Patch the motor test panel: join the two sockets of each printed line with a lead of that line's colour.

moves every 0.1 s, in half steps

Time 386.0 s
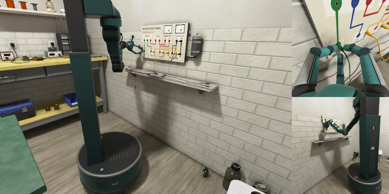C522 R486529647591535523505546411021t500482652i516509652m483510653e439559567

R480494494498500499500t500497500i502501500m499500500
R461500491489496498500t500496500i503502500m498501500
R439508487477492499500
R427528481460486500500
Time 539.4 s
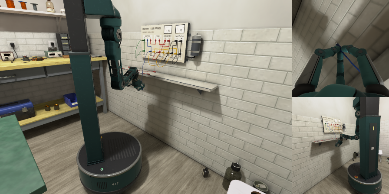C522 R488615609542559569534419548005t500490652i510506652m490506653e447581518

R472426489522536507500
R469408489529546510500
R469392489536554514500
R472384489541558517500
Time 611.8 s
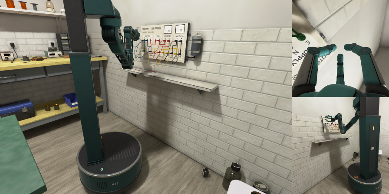C522 R472489641500479598442420483025t500479652i518510653m482510652e457553571

R445562574505522577500
R453578572504526574500
R461588570502530570500
R469600566500534567500
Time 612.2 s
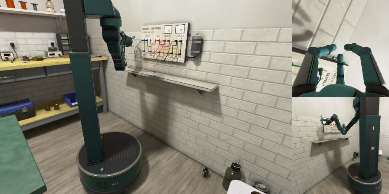C522 R461506658532485593496401485025t500479652i518510653m482510652e442555570

R473606559500536562500
R478612555501536558500
R483614551501536558500
R487614549502536556500
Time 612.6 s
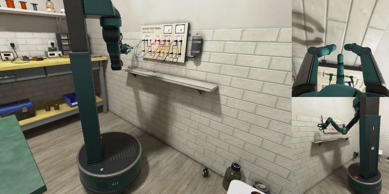C522 R456527669556502583530406482025t500479652i518510653m482510652e435555571

R489614550503538557500
R495614552503538557500
R499612552504538560500
R505606547503536557500
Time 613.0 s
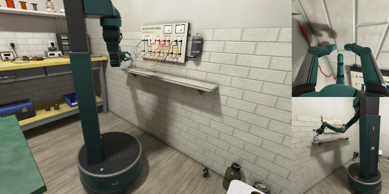C522 R454556681572530562560428465025t500479652i518510653m482510652e433547577

R511596538504534553500
R512578525503526540500
R513560513503516528500
R505540503
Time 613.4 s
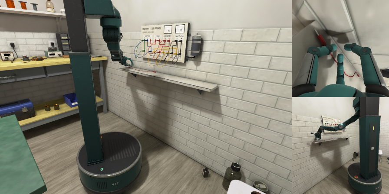C522 R455573686572549549570447451025t500479652i518510653m482510652e435537583

R496522495501502506500
R485510486
R479502477
R478492476t500499501
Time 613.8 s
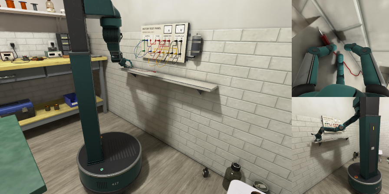C522 R453577683570552548571451450025t500480652i518510653m482510652e434541581

R480478482504502505500t500501501i499500500m501499500
R484460495511506517500t500503499i495497498m504498498
R488450504518508531500t500501500i499500500m501499500
R488450511526512548500
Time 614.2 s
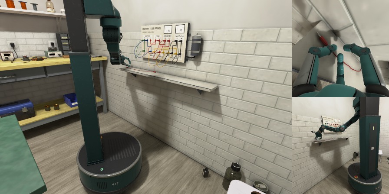C522 R449570682565557550574464444020t500481652i515509652m484509651e433544579

R488460511530514560500
R487476513535516568500
R488488511535516571500
R487496508534514572500
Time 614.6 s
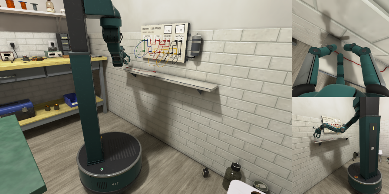C522 R445565684540570559572515433023t500480653i517510653m483510652e439549576

R488498507531514573500
R489504502531512573500
R491508499528510573500
R503522492519508570500
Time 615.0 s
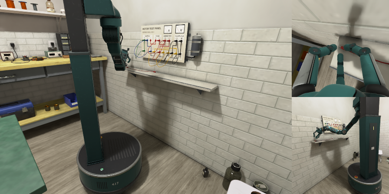C522 R442565685507568573544563436023t500480653i517510653m483510652e444557569

R516532487510506561500
R524540485500502548500
R526536486495498533500
R517520492496498517500
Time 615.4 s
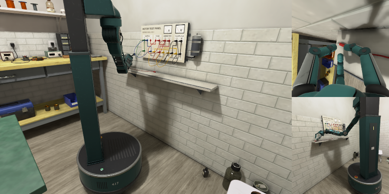C522 R446572683484565574517576437023t500480653i517510653m483510652e450561564

hold
hold
R500500500
R501500498500500500500
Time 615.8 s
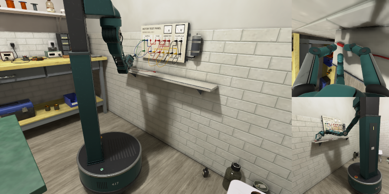C522 R446573682483565574515576436023t500480653i517510653m483510652e451561564

hold
hold
hold
R497504512
R495508523
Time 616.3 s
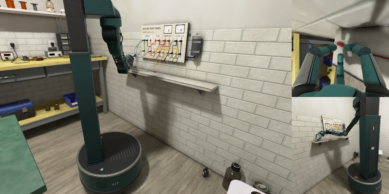C522 R446574683483565574515576436023t500480653i517510653m483510652e451560565

R492510531
R491514532498498499500
R493518522
R496520509t500503500i497498500m502499500
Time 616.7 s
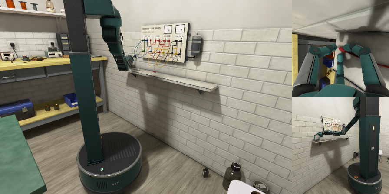C522 R445577689482566573516575436023t500480653i517510653m483510652e450555570

R501518503t500506500i495497500m504498500
R502512501m504498500
Rt500506500i495497500m504498501
R500510500t500501499i498499499m501500500
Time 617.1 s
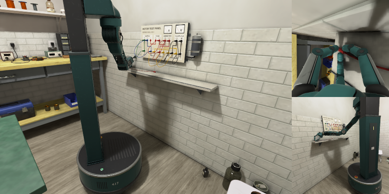C522 R445578689482566573516576436013t500486653i513507653m487508652e450555570

Rt500503498i495497497m504498497
R500508500t500505497i491495495m508495495
Rt500507497i489494494m510494495
Rm509495495
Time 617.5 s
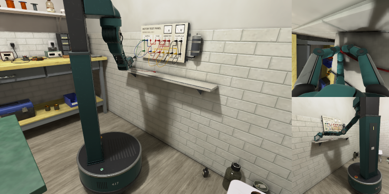C522 R445579689482566573516575436007t500492650i511507652m488507651e450555570

Rm509495495
hold
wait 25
R497498498
R493492493501496498500
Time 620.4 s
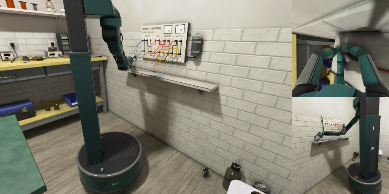C522 R444579689482566573516575436005t500494649i511507652m488507651e450555570

R482490481504484493500
R471492464505472489500
R463494454507466486500
R460496452509462482500
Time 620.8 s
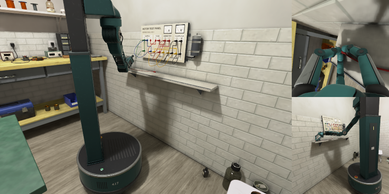C522 R439577683475565572532576443005t500494649i511507652m488507651e450559566

R461498453509462482500
R465498458507464486500
R479500474504476491500
hold
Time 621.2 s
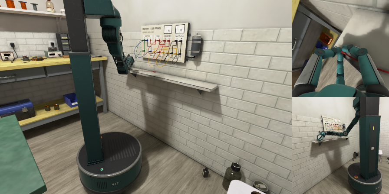C522 R431577674465564568553574457005t500494649i511507652m488507651e451562563

hold
R500500500
hold
hold
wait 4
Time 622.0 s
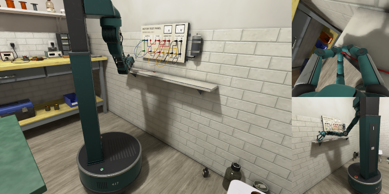C522 R431577674465564568553574458005t500494649i511507652m488507651e451562563

R496500495500504500500
R491502492500508500500
R488506490500508500500
R490506489
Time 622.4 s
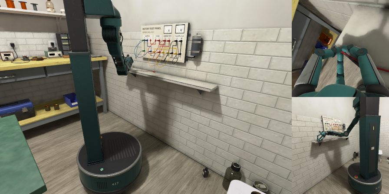C522 R430577673468564569551574455005t500494649i511507652m488507651e450564560

R494506494t500497501i493496496m506496497
Rt500493503i499499499m501499500
Rt500490503i502501500m498501501
R500504500500496500500i502501501m498501501
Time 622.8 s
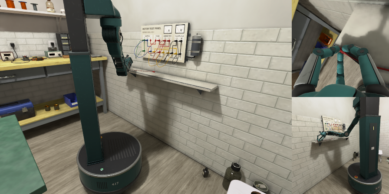C522 R429578672468564570551574455011t500488651i513507652m488507652e449564559

R502506501498480499500t500496501i502501501m498501501
R503504502498464499500
R504500501500472500500
Rt500502501i497498500m503498500
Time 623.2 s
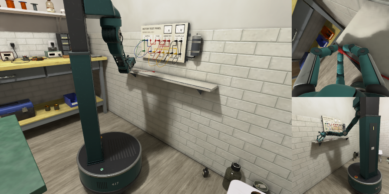C522 R429579672457565563558573465016t500484652i514508653m486508653e453560565

Rt500504501i495497500m505497500
R500498500t500505500i495497500
Rt500502499i496498498m503498498
Rt500504497i493496495m507496495
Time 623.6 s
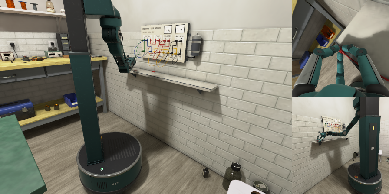C522 R429579672456565562558573465011t500488653i512507654m488507654e453559565

Rt500507496i489494493m512493493
Ri489494493m512493493
hold
Rt500505497
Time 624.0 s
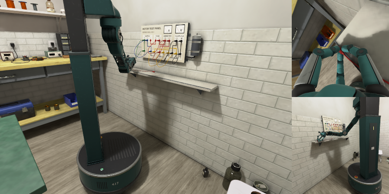C522 R429579672456565562558573465008t500489651i511506652m488507653e453559565

hold
hold
hold
R498494499
R498486499
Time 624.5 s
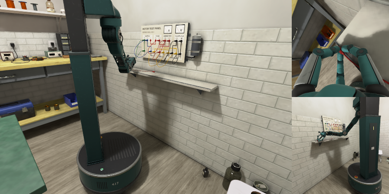C522 R429578672456565562558573465008t500490651i511506652m488507653e453560565

R498472499505502496500t500504498i490495495
R498458499509508489500i489495495
R501440496517516478500i489495494
R504420493525522469500i489495494
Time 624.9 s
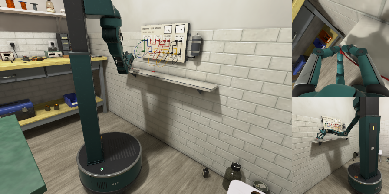C522 R430568672469563571564569467008t500490651i511506652m488507653e451562563

R513398487532528461500i489495494m512494493
R521380483537534457500i489495494m512494493
R526372479536534456500i489495494m512494493
R526372474530532455500i489496494m512494493
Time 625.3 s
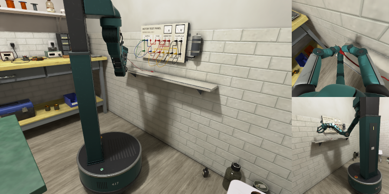C522 R435542668505546588576556466008t500490651i511506652m488507652e445565559

R524372470518530457500i489496494m512494493
R517374466512530460500i489496494m512494493
R512376460506532468500i489496494m512494493
R507378457504532476500i489496494m512494493
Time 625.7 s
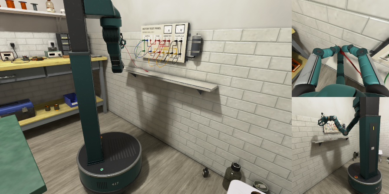C522 R439515660536534587579538453008t500490651i511506652m488507652e438559566

R506376454501532484500i489496495m512494493
R507378452499532490500i489496495m512494493
R516382450499532497500i489496495m512494493
R528390446498534503500i489496494m512494493
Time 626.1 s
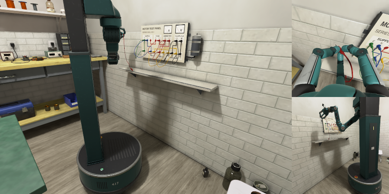C522 R442489650556531576568534436008t500490651i511506652m488507652e427544578

R545410439498538511500i489496494m512494493
R558438430499540516500i489496494m512494493
R571478427502540523500i489496495m513494493
R580512428507540526500i489497495m513494493
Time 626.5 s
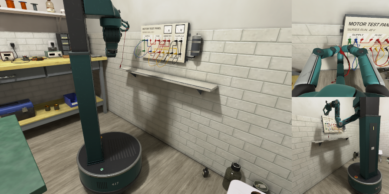C522 R456479634570540558542542420008t500490651i511506652m488507652e423530585

R586544434511540527500i489497495m513494493
R588566443513538528500i488497494m513494493
R591572456514538526500i488497495m513494493
R594566473514540526500i488497495m513494493
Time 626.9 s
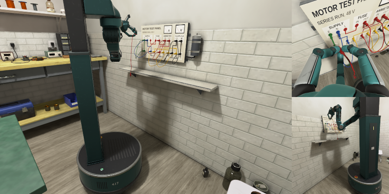C522 R475493623575550542509556418008t500490651i511506652m488507652e432539582

R598554497512540525500t500503499i488497495m513494493
R598542518509536523500i488497494m513494493
R587530531507528519500i488497494m513494493
R574522534505520515500i488497494m513494493
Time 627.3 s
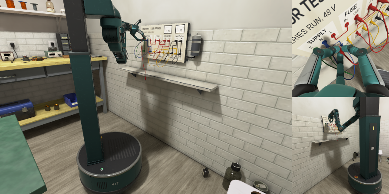C522 R495502626575560527480560423008t500489651i511506652m488507652e446542581

R552516527503512509500i488497495m513494493
R530512517i488497495m513494493
R512506508i488497495m513494493
R503502502i488497494m513494493
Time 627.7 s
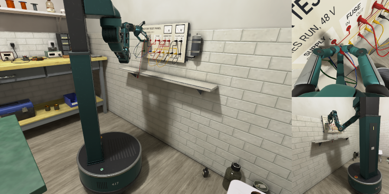C522 R501504629574562525475560424008t500489651i511506652m488507652e451541581

Ri488497494m513494493
Ri488497494m513494493
Ri488497494m513494493
Ri488497494m513494493
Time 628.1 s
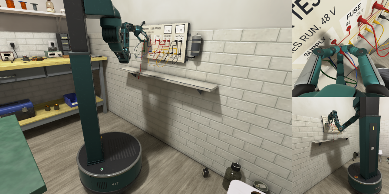C522 R501504630574562525476560424008t500489651i511506652m488507652e451542581

Ri488497494m513494493
Ri488497494m513494492
Ri488497494m513494492
Ri488497494m513494492
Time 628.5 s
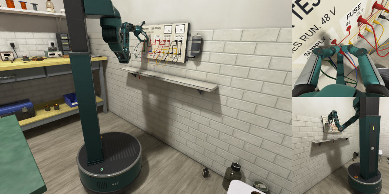C522 R501504630574562525476560424008t500489651i511506652m488507652e451542581

Ri488498494m513494493
Ri488498494m513494493
Ri488498494m513495493
Ri488498495m513495493
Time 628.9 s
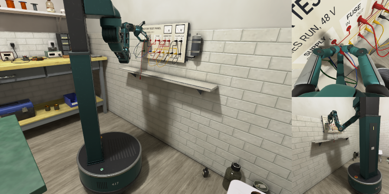C522 R501504630574562525476560424008t500489651i511506652m488507652e451542581

Ri488498495m513495493
Ri488498495m513495493
R504498501499500502500i488498494m513495493
R506498502i488498494m513495493
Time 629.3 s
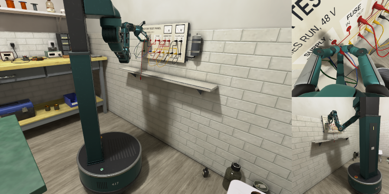C522 R501504630574563525475560424008t500489651i511506652m488507652e451541581

R505498503i488498494m513495493
R502500504i488498495m513495493
Ri488498495m513495493
R502500501i488498495m513495493
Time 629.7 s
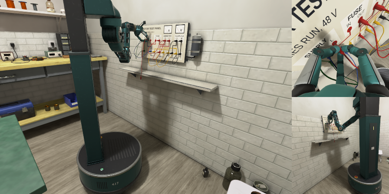C522 R502504630574563525475560424008t500489651i511506652m488507652e452541581

Ri488498495m513495493
Ri488498495m513495493
Ri488498495m514495493
Ri488498495m514495493
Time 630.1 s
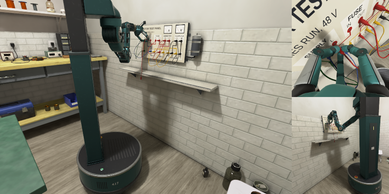C522 R502504630574563525475560424008t500489651i511507652m488507652e452541581

Ri488498495m514495493
Ri488498495m514495493
Ri488498495m514495493
Ri487498495m514495493
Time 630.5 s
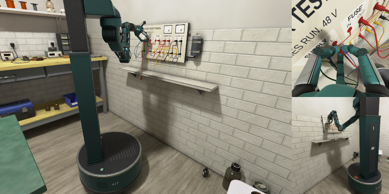C522 R502504630574563525475560424008t500489651i511507652m488507652e452541581

Rt500503499i487498495m514495493
Ri487498494m514495492
Ri487498494m514495493
Ri487498494m514495493
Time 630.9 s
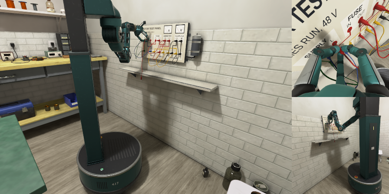C522 R502504630574563525475560424008t500489652i511506652m488507652e452541581

Ri488498494m514495492
R502498501i488498494m514495492
R505498503i488498494m514495492
R505500503i488498494m514495492
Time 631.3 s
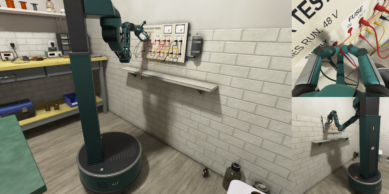C522 R502504631574563525475560424008t500489652i511506652m488507652e453540581

R503502502t500506497i489494494m512493494
R502500501
R502500501
hold
